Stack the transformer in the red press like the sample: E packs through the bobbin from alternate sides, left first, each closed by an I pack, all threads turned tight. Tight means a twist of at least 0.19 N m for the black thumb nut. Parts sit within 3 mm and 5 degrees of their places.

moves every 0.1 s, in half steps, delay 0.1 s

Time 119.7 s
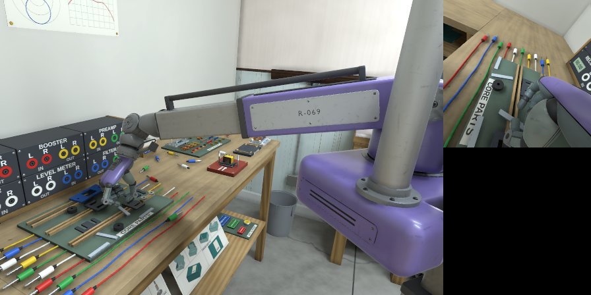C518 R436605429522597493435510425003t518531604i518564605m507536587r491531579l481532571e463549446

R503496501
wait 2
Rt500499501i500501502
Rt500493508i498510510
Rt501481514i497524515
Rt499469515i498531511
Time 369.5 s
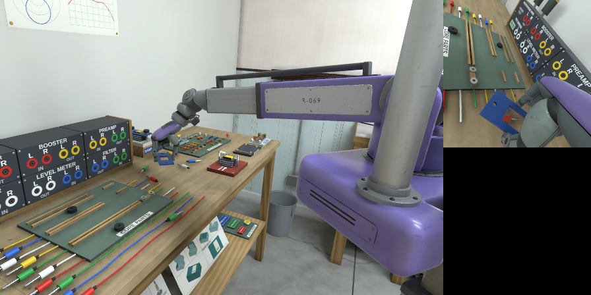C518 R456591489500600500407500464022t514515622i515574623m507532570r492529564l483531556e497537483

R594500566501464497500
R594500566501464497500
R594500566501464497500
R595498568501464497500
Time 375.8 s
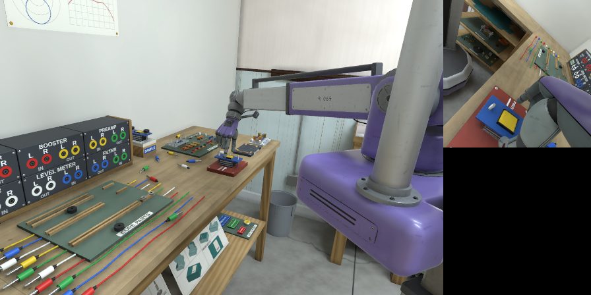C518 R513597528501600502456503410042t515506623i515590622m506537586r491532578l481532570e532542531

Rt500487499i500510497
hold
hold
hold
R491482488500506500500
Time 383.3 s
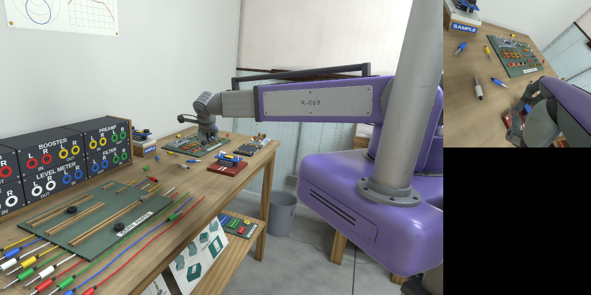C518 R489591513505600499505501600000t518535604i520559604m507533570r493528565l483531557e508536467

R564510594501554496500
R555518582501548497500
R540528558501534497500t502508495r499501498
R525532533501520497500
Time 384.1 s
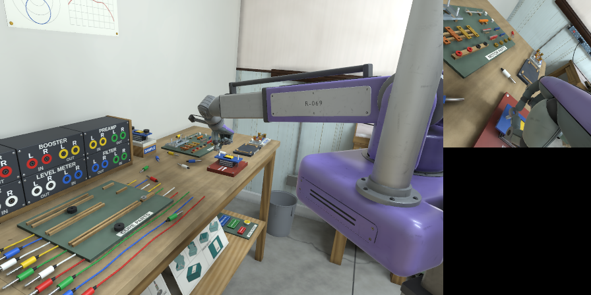C518 R503598533507600496544500590000t518535604i520559604m507533570r492529564l483531557e508542489

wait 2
R504498499501500502500
R508498497505500509500
R511498496511498517500
R511502496509498514500
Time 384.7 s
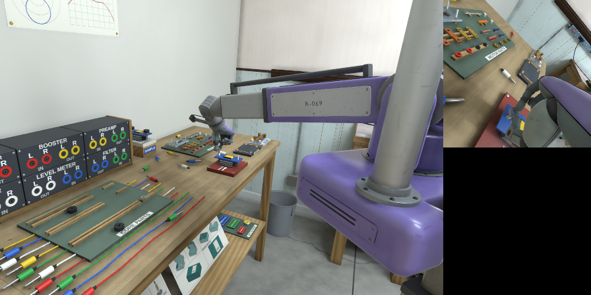C518 R504598533503600499544500590000t518535604i520559604m507533570r492529564l483531557e509543489

R508506497505500507500
R504510501
R502512499
R502512499
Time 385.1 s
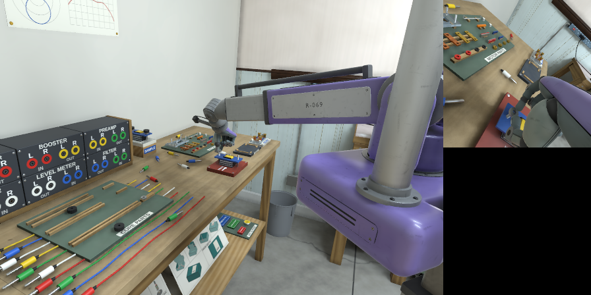C518 R505600532499600502544499590000t518535604i520559604m507533570r492529564l483531557e513544486

R502510499
R504510499
R504510499
R502510499
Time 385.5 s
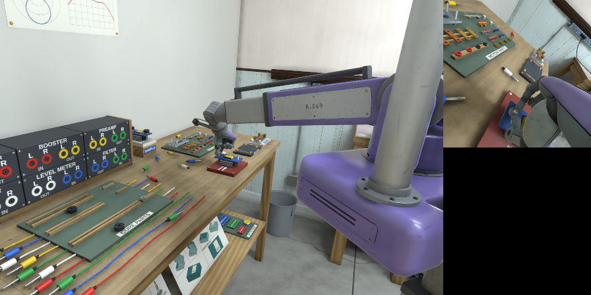C518 R505602532499600502544499590000t518535604i520559604m507533570r492529564l483531557e513546486

R502508499t501506496i500494497r500500499l501500500
R502504499t500501499i500499499r500500499l501500500
Rt500499500i500501500r499500500l500500501
Rr499500500l500500501
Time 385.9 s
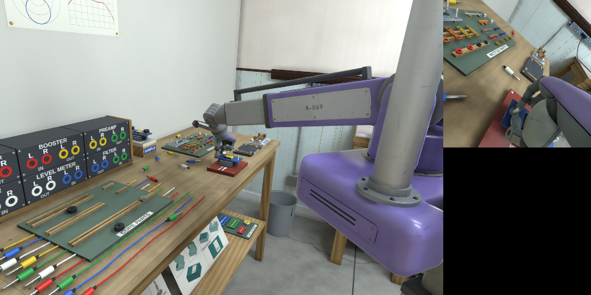C518 R504604532499600502544499590000t518535604i519560604m507533570r492529564l483531557e513548486

Rt500498500i500501500r500501500
Rt500498500i500502500r500500499l501500500
Rt500496501i500504501r500500499
Rt500494500i499506501m500501506r500500503l500500504
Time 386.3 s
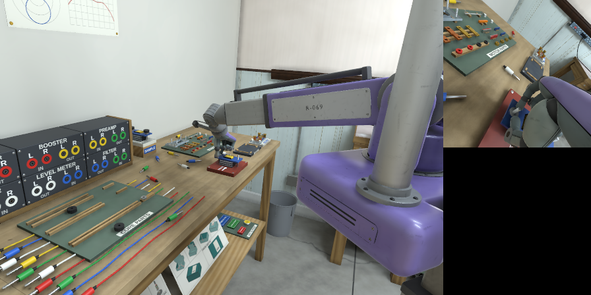C518 R504604532499600502544499590000t518533604i520561604m507533570r492529565l483531557e513548486

Rt500496500m500502509l500501509
Rt499498499i498503500m500502509r499501509l500501506
Ri499501500m500502508r499501507l501500506
Rm500502507r499502506l500500505
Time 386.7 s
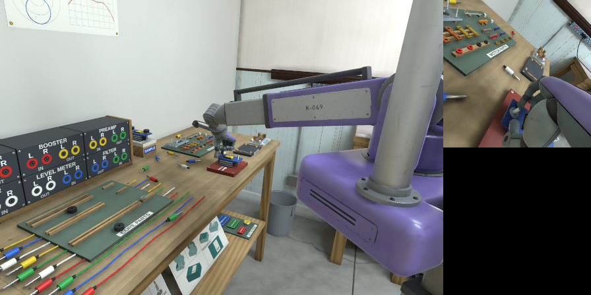C518 R504604532499600502544499590007t518528604i518567605m507534579r492529572l482531564e513548486

Rm500501505r500501503l500500504
Rm500501503r500501503
Rm499501502l500501502
hold
R502484499m500500501l500501502
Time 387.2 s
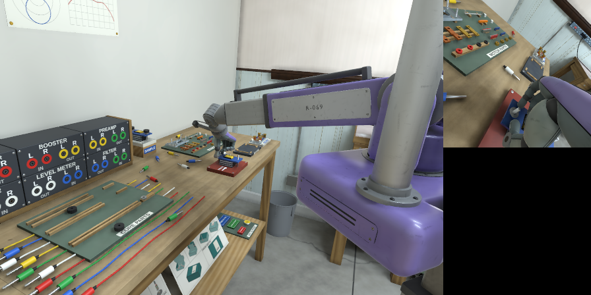C518 R504604532499600502544499590008t517528604i518567605m506536586r492531578l482531569e513548486

R502464499
R493444488500496500500
R482436468500488500500
R464450441500478500500
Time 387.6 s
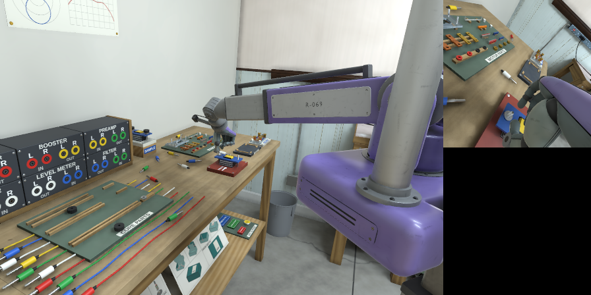C518 R503597531499600502542499591008t517528604i518567605m506536587r492531578l482532570e513543486

R449470419500470500500
R438488406500468500500
R435494402500466500500
R437498402498464501500
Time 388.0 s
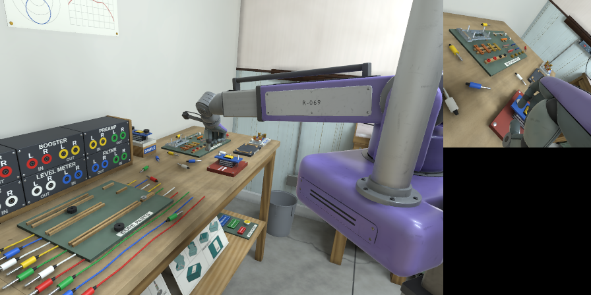C518 R492591515499600502524498597008t517528604i518567605m506536587r492531578l482532570e509537472

R437500402498464501500
R437500402498466501500
R434498401498466501500
R437498404498464501500
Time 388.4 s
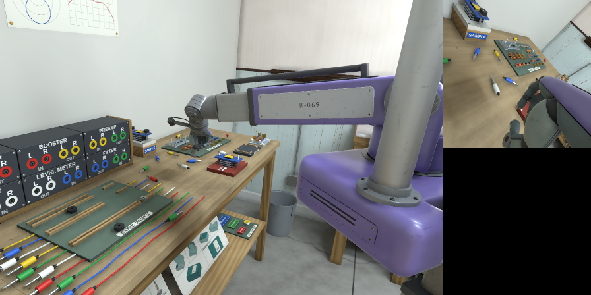C518 R479591496499600501500499600008t517528604i518567605m506536587r492531578l482532570e504537456

R437498404498464501500
R437500404498464501500
R435500402498466501500
R437500402497466499500
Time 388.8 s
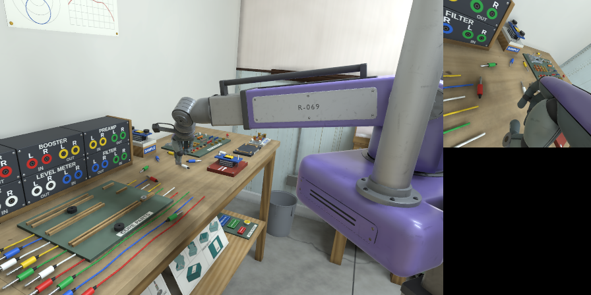C518 R465591477499600501476499597008t517528604i518567605m506536587r492531578l482532570e499537441

R435500402497464499500
R439508407498466501500
R443520414500468500500
R455538429498474501500
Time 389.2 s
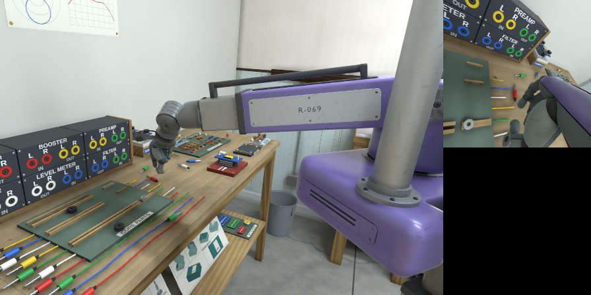C518 R452593459500600500454500589008t517528604i518567605m506536587r492531578l482532570e492537429

R468552452498482501500
R482558473498490501500
R491554488
R501534496
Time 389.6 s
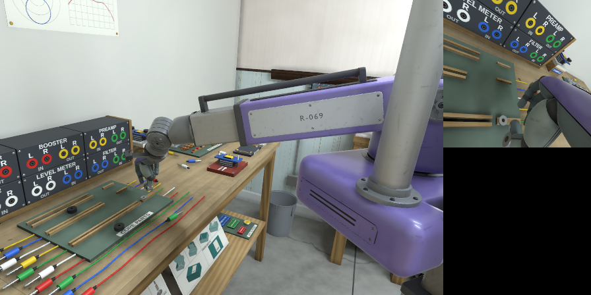C518 R446603450501600500444500583008t517528604i518567605m506536587r492531578l482532570e488545422

R502514499
R503502501
hold
hold
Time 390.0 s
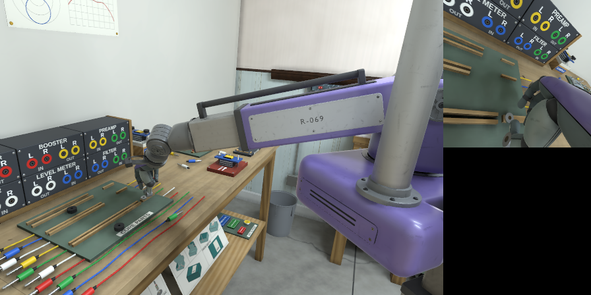C518 R446606450500600500444500583008t517528604i518567605m506536587r492531578l482532570e487549422

hold
R502510499
R502522499
R503528501
R503524501501498502500
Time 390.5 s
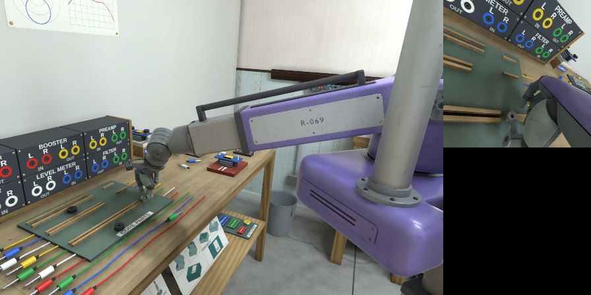C518 R446609449501600500444500583008t517528604i518567605m506536587r492531578l482532570e487551422

R503516501
hold
hold
Rt500502500i500498499
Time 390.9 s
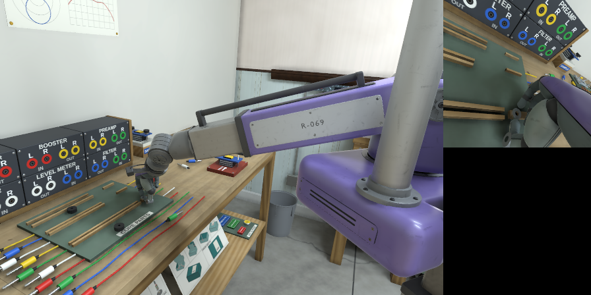C518 R446612450500600500444500583008t517528604i518567605m506536587r492531578l482532570e488554422

Rt500505500i500495499
hold
Ri500496499
Rt500502500i500496499
Ri500496499
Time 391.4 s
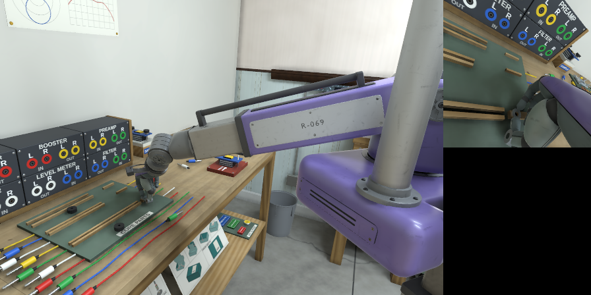C518 R446612450500600500444500583001t517533604i518562604m507536587r492531578l482532570e488554422

Rt500498500i500500501
Rt500501499i500498499m500500499r500500498l501500500
R502498499t501503498m500499496r500499496l501500497
R502488499t501504499i501496498m500498496
R502478499m500498496r500499496l501499497
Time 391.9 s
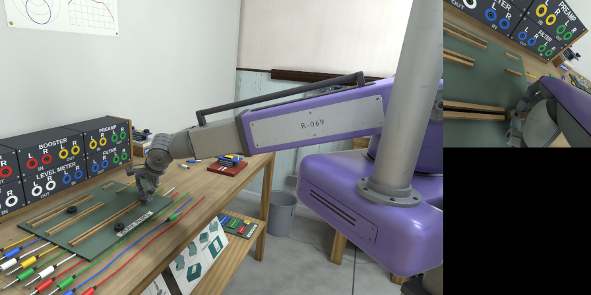C518 R446612450500600500444500583000t517534603i519560604m507536585r492531577l482532569e488554422

R503474501t500504499i501495498m500499496r500499496l501500497
R503474501t500505498i501495498m500499496r500499496l501500497
R503474501t500506497i501494497m500499496r500499496l501500497
R500474500t500507496i501493496m500499496r500499496l501500496
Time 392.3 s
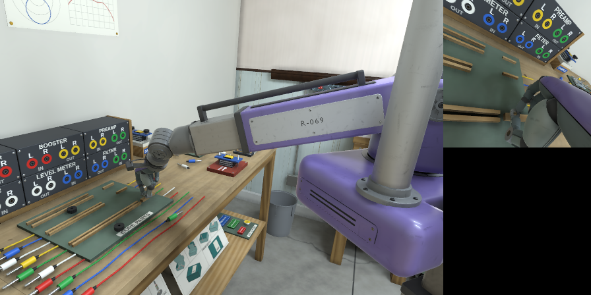C518 R446608450500600500444500583000t518535604i519559604m507534580r492530572l483531565e488550422

R500482500t500508496i501492496m500499496r500499496
Rt500508495m500499496r500499496l501500497
Ri502491495m500499496r500500496l501500497
hold
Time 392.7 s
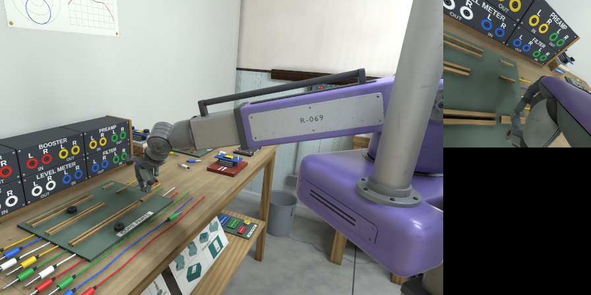C518 R446604450500600500444500583000t518535605i519559604m507533575r492529568l483531560e488547422

Rm500500497r500500497
hold
R503494501m500500498r500500497l500500499
R505474502500502500500
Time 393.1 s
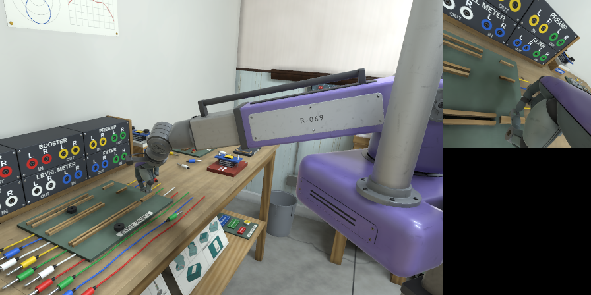C518 R446605450500600500444500583000t518535604i519559604m507532571r492528565l483531558e488547422

R512452509500508500500
R532436531498522501500
R556440554499538503500
R574456573499552504500
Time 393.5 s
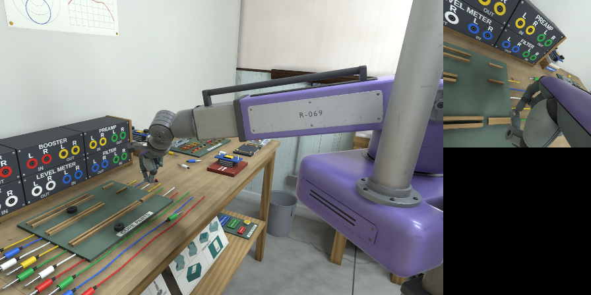C518 R450595453499600499452500588000t518535604i519559604m507532570r492528564l483531557e489541423

R583478581499560504500
R587492586499564504500
R589498587499564504500
R589500587499564503500
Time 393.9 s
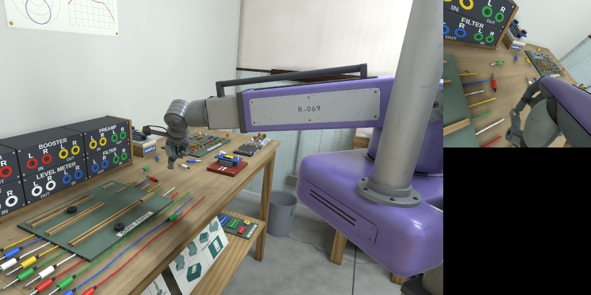C518 R466591469495600499490500600000t518535604i519559604m507532570r492528564l483531557e497536431

R589500587501564502500
R587500587503564503500
R587500586503564503500
R589500587503564503500
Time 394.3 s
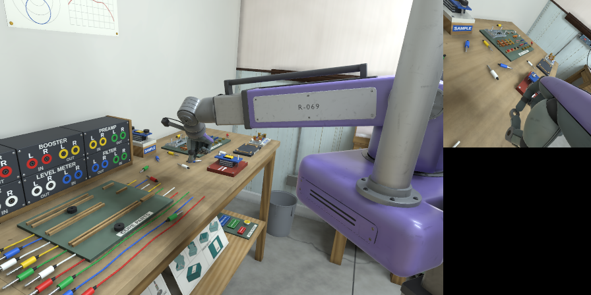C518 R483591485493600502533500595000t518535604i519559604m507532570r492528564l483531557e502536443

R588500585503564503500
R588500585503564503500
R587502586503564501500
R587502587504566501500
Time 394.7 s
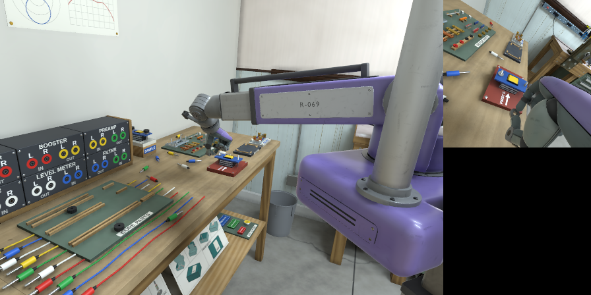C518 R500591502492599507569501572000t518535604i519559604m507532570r492528564l483531557e507537458

R587502586504564501500
R582508579504560501500
R572516570504552501500
R553528551504538499500
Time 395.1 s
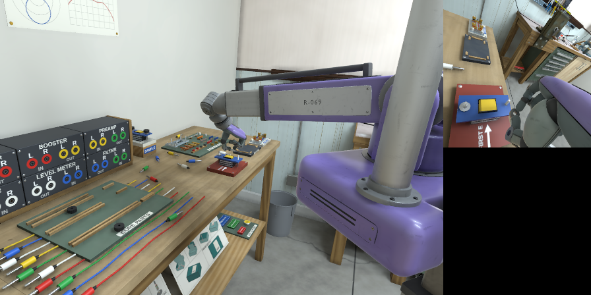C518 R517592517494599512593501538000t518535604i519559604m507532570r492528564l483531557e512538477

R532532529502522499500
R515524512502510499500
R506508504
hold
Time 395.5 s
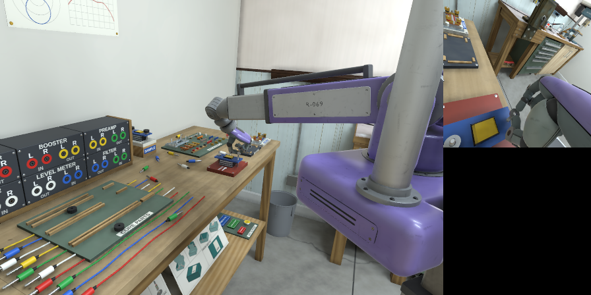C518 R522598523497599514597500524000t518535604i519559604m507532570r492528564l483531557e514543487

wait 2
R501500497
R501504497
R501508497501500502500
R502510499
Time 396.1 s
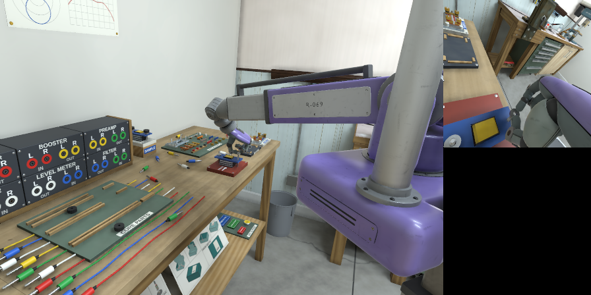C518 R522598523497599514597500524000t518535604i519559604m507532570r492528564l483531557e514544487

R502512499
R502512499
R502510499
R502510499
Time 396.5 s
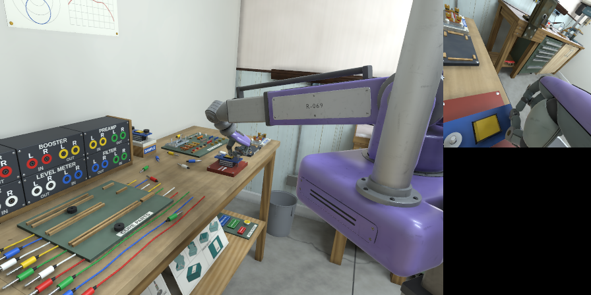C518 R522601523496599515597500524000t518535604i519559604m507532570r492528564l483531557e514546487

R502510499
R502510499
R502508499t501506497i501494497
Rt500501499i500499499r500500499
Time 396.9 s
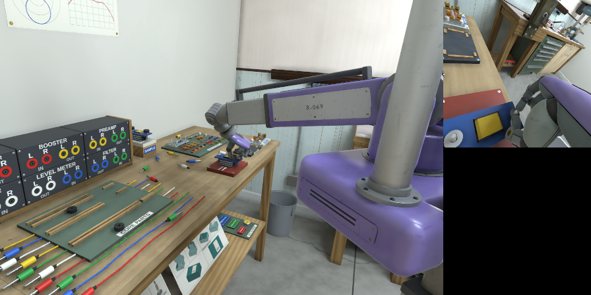C518 R522603523496599515597500524000t518535604i519559604m507532570r492528564l483531557e514548487

Rt500499500i500501500r500500501
Rr499500500
Rt500498500i500501500r500500499
Rt500496500i499504501m500501507r500501504l500500502
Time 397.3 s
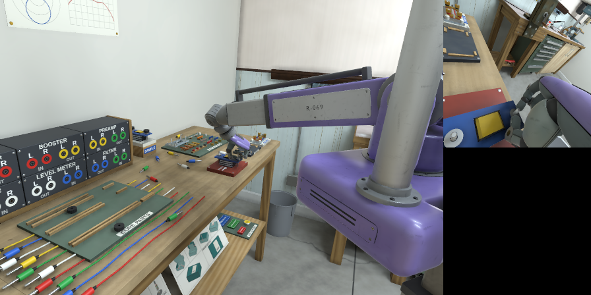C518 R522604523496599515597500524000t518534604i519560604m507532570r492528564l483531557e514548487

Rt500494500i499507501m500502509r500501506l500499506
Rm500502509l500500507
Rt499498500i499503500m499503509r499502508l500500506
Rm499502507
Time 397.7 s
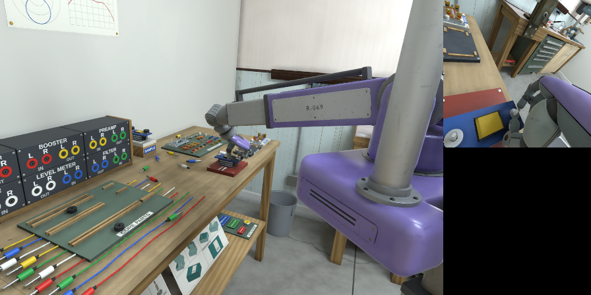C518 R522604523496599515597500524006t518529604i518566605m507534579r492529570l482530562e514548487

Rm500501503r499501506l500500505
Rm500501503l500502506
hold
Rr500501501l500501502
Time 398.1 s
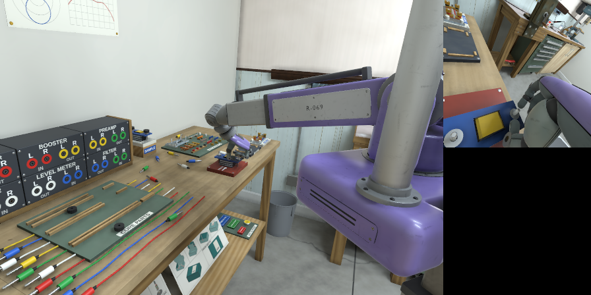C518 R522604523496599515597500524008t517528604i518567605m506536585r491531577l482531568e514548487

Rl500501501
hold
R503490501l500500501
R503476501
R502468499
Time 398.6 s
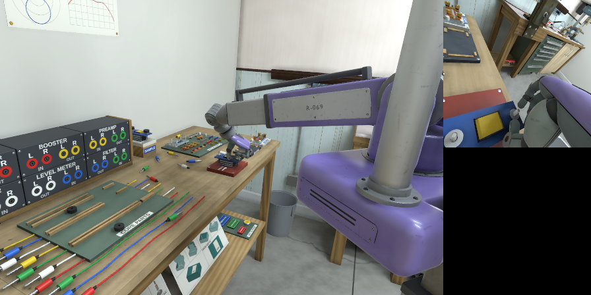C518 R522603523496599515597500524008t517528604i518567605m506536587r491532579l482532570e514548487

R502470499
R502478499
hold
hold
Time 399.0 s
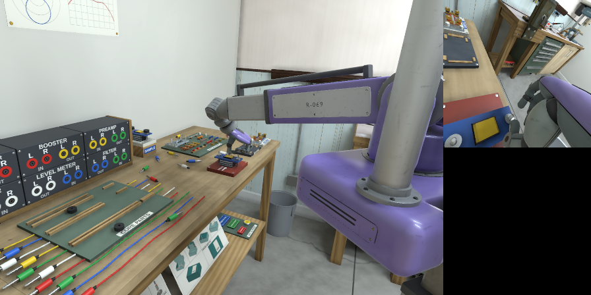C518 R522598523496599515597500524008t517528604i518567605m506536587r491532579l482532570e514543487

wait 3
Rt501499502i500502503m500501502
Rt501492508i500511511m499509515
Rt501479515i501524514m498526529
Rt498468515i505531510m499554533
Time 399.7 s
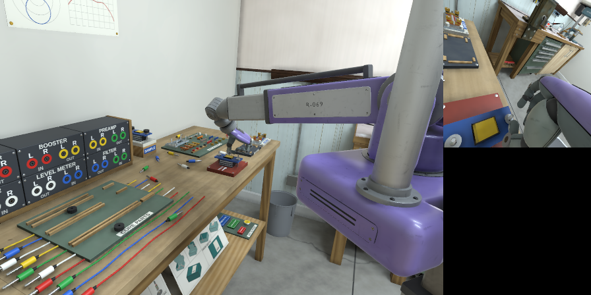C518 R522598523496599515597500524013t518526607i517571610m506538591r491532579l482532570e514543487

Rt497471509i505524503m501553521
Rt499483502i505512499m502539506
Rt500493500m502520499
Rt499497500
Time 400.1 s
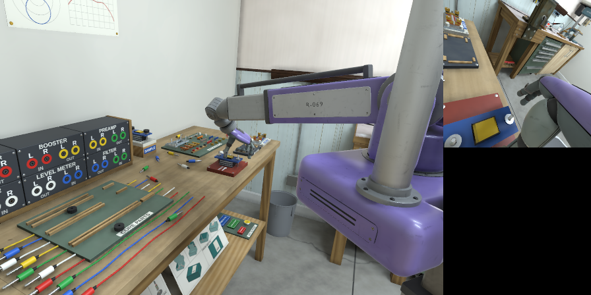C518 R522598523496599515597500524091t516493622i523603619m506596624r491532579l482532570e514543486

hold
R497486491500496500500m500501500
R488468479500488500500t500501500
R470462453497472499500t500505500i500496501m500496500
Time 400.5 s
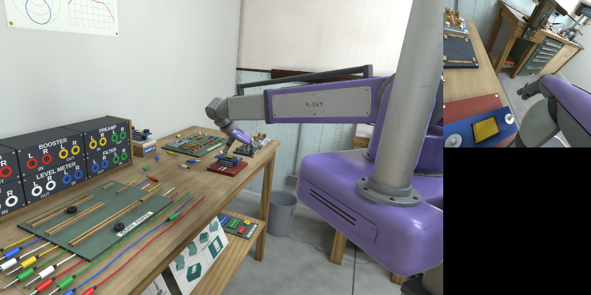C518 R522597522496599514597500525093t515490622i524603619m507605623r491532579l482532570e514543486

R455470429497456499500t500508500i500493502m500492500
R441484409497444499500t500510500i500491503m500490500
R437492402497440499500t500510500m500489500
R435498402497440499500t500510500i500494502m500489500
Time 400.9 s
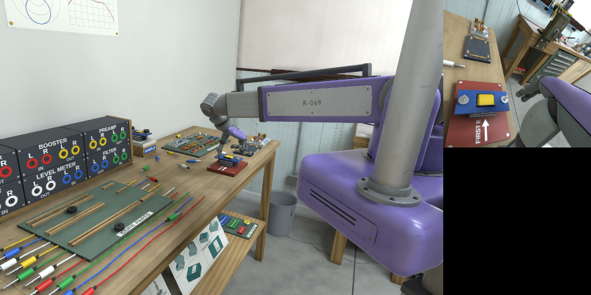C518 R513591510494599512587500550084t515498623i524597621m507598623r491532579l482532570e512538470

R435500402497440499500t500510499i500492501m500489500
R432500401497438497500t500509500i500490501m500489500
R433498403497438497500t500507500i500490501m500489500
R432498401497438497500t500506500i500490500m500489500
